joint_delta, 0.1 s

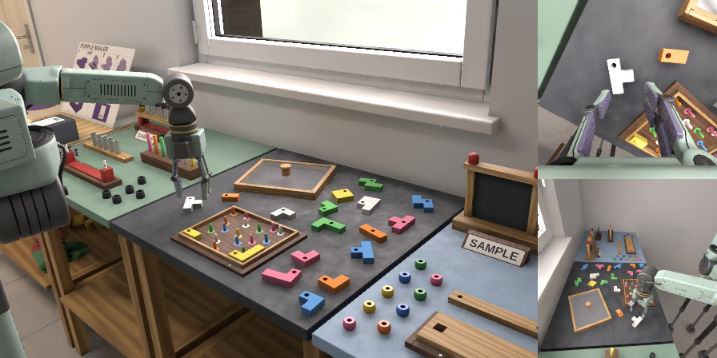R joints -77 109 93 113 73 80 -72, 651 151 58, 0 -1 -100, 61 -79 0, 53. Torso joints 604. Base. Camera -33 -834 590, 63 66 -40, 70 -71 -8

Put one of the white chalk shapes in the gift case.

R510494520465506494468500 B500500500
